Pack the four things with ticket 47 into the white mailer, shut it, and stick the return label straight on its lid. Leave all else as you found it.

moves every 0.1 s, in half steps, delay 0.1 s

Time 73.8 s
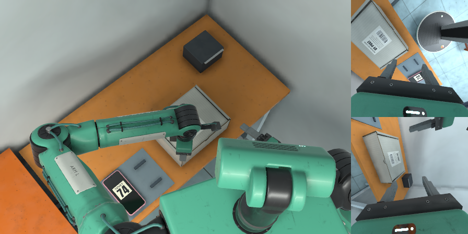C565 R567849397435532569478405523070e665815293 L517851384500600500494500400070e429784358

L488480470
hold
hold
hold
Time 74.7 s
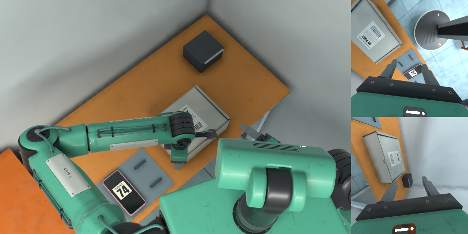C565 R567850397435532569478405523070e665816293 L514846377500600500494500400070e424782356

hold
hold
hold
hold
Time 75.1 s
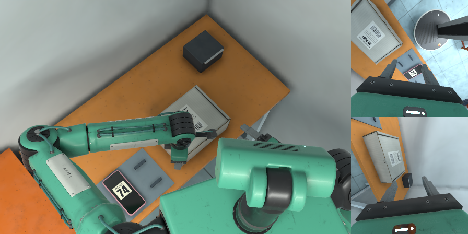C565 R567850397435532569478405523070e666815293 L514846377500600500494500400070e424782356

hold
hold
hold
hold
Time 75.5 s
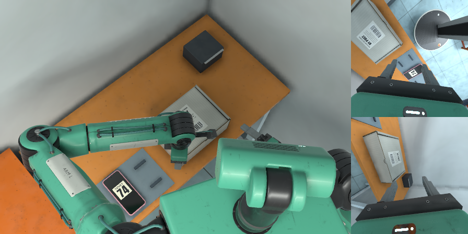C565 R567850397435532569478405523070e666815293 L514846377500600500494500400070e424782356

done
